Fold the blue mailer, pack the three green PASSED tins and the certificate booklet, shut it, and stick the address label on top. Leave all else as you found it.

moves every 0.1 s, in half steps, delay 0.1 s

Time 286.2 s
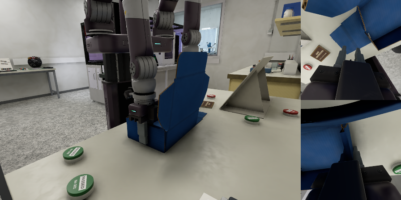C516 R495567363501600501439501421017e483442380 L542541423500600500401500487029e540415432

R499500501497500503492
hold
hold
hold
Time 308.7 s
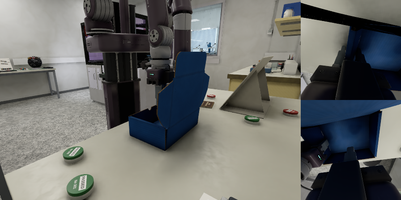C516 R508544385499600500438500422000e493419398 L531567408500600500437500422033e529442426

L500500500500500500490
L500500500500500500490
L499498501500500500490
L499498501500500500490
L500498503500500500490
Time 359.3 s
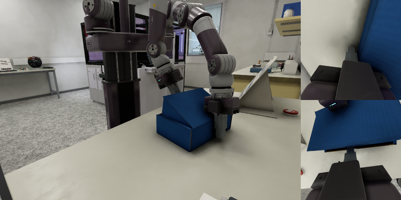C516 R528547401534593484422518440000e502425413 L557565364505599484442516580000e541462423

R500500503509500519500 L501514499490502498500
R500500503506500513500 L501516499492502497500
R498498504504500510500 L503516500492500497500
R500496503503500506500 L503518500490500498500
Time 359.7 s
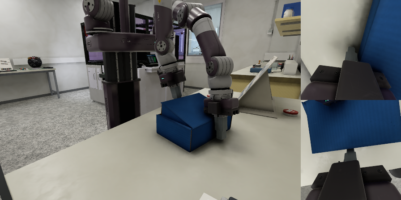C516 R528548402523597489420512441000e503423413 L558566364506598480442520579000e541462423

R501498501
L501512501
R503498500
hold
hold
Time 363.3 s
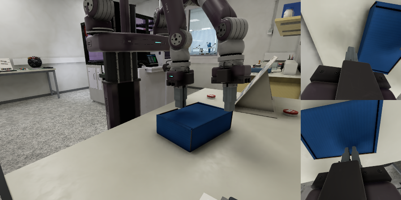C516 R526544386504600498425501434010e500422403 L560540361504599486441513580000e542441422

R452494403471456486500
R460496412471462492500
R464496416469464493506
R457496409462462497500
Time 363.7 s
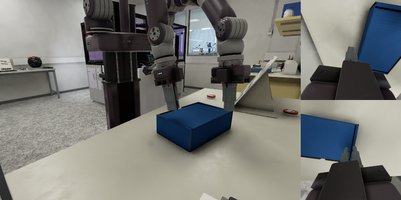C516 R517542366518597482449494414014e489421395 L560540361504599486442513580000e542441422

R453496404459462502500
R465494435470474503500
R483494472
R495496491
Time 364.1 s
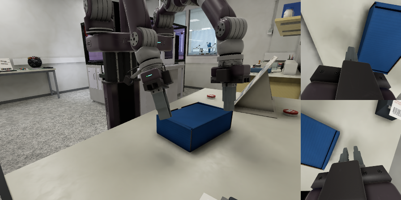C516 R510542349526590465472472408020e474429398 L560540361504599486442513580000e542441422

Re485518519
Re487512515
R497498503500500500506
R484498471487488504500e500502479 Le500506500
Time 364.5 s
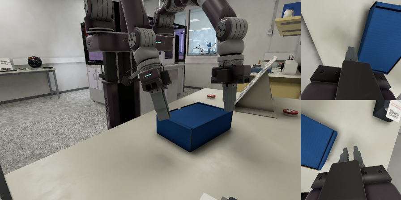C516 R509542348526590464472472408020e473430399 L560540361504599486441513580000e542441422

R464498425466472510505e488514463
R449500397453462513500
R444500388450456513506
R446496387447450510500
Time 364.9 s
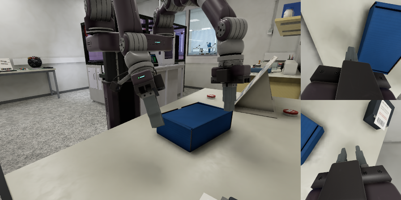C516 R502542332530581449494448415037e467436390 L560540361504599486442513580000e542441423

R444496388446446509506
R445496390443444506500
R447498391442440504500
R459500426456454502500
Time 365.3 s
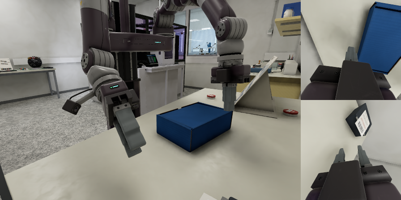C516 R492542309547562438524423441043e457446381 L560540361504599486442514580000e542441423

R479500474479480500500
R496494498
R501494504497500500500
hold
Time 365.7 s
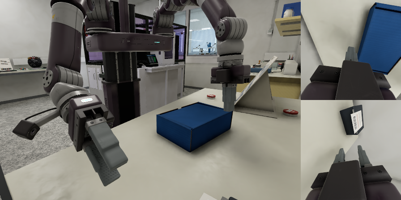C516 R487542299560550438534414463043e449456376 L560540361504599486442513580000e542441423

hold
B503499506
B509498520
B515498533
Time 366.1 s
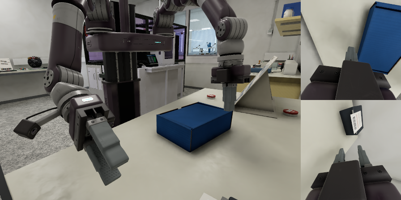C516 R488542299560550438534413464043e449457375 L560540362504599486441514580000e542441423

B517498536
B513498526
hold
hold
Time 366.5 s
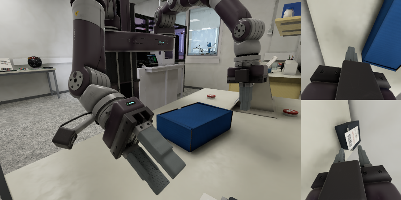C516 R509543295566550444538414467043e462457368 L575541364505599487434513574000e550441424

hold
hold
hold
hold
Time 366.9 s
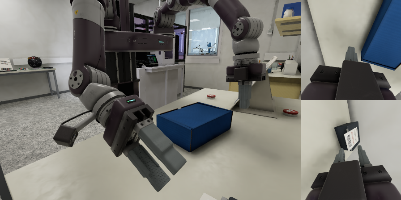C516 R508542296566550444538413468043e462457368 L574540365506599487434514574000e550441424

hold
hold
hold
hold
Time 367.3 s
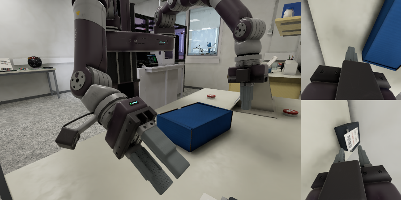C516 R509542296566550444538413467043e462457368 L575540365505599487434513574000e550441424

R515516492
R529532481
R535536476
R534530475500502500494
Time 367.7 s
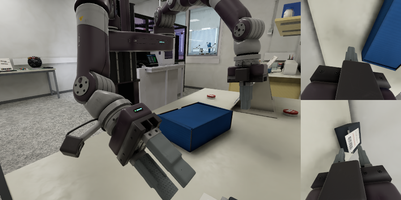C516 R512546293566550444538413468043e464462367 L575540365505599487434513574000e550441424

R525518480
R518506487499500501473
R510496493499500501500
R503492500500502500491
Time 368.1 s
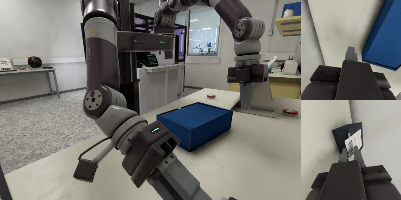C516 R518551288566550444538413468009e468470366 L574540365505599487434513574000e550441424

R501488501
R497502506
R497500506
hold
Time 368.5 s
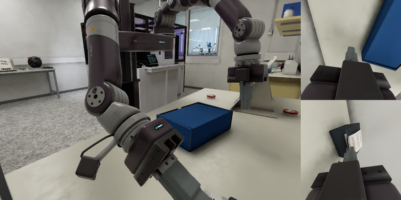C516 R518549288566549443537413467000e468469366 L575540365505599487434513574000e550441424

hold
R498494504
R500488503
R503478500
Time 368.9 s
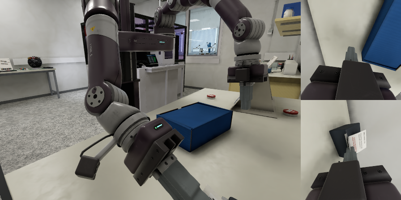C516 R518549288566550443537413467000e468468366 L575540365505599487434513574000e550441424

R506470500
R510464496
R512464495
R513462491
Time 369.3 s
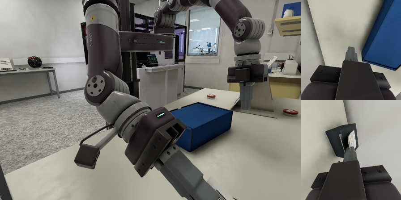C516 R519544287566550443538413467000e469463365 L575540365505599487434513574000e550441424

R515460489
R519460485
R523458484
R525460483
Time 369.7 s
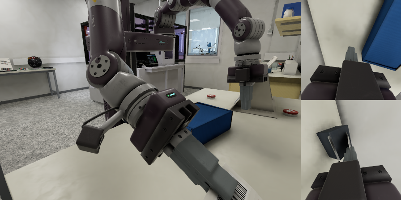C516 R523535283566550443538413467000e471456364 L574540365505599487434513574000e550441424

R526452479
R518434487
R506422500
R500444506
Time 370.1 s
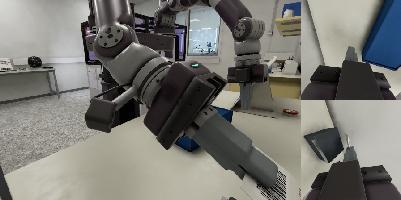C516 R528525279566550443538413467000e473451363 L575540365505599487434513574000e550441424

R500478506
hold
hold
R515500549499498501500 L506492516501496501500
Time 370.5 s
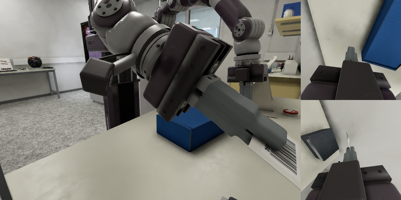C516 R528518280566550443538413467000e473445363 L574540365505599487434513574000e550441424

R532502598497496503500 L511484533504492502500
R540500618496494504500 L514478542504492502500
R540502618496494504500 L512480540503492503500
R539506614497494503500 L510482537503490503500
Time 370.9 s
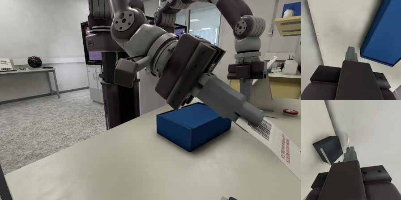C516 R533519296566550444540414470000e476439372 L576538370505599489431511571000e552436425

R537508612500492503500 L505482536504490502500
R539506614501492501500 L501482537506492503500
R540504615500492500500 L497482538506492503500
R539504616500492500500 L494482541504490502500
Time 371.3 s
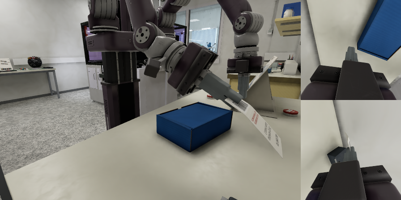C516 R541521320567551446543414472000e480434385 L578534377503600492426508566000e554429428

R539506616501490499500e528486545 L493482539504490502500e501484507
R539506614500490497500 L488484538506492503500
R539506614502490496500e537488537 L487484536506492503500e498490507
R537506615503490497500 L488484538504492502500
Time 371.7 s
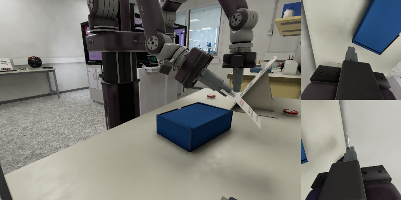C516 R548522344570551450544414475000e485431396 L576531386502600495421505561000e553423431

R537504615503490497500 L488484538504490502500
R537504615504488496500 L487484539506490503500
R535504606504488496500 L489484535506492503500
R521502567 L492490521
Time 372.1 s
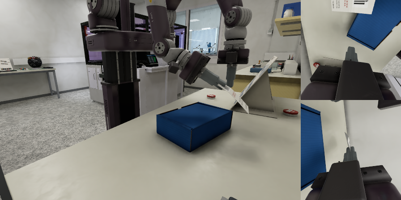C516 R556523369575550457544414476000e492429407 L574528393501600499417501555000e552418435

hold
R500500503501498499500
hold
L499498501
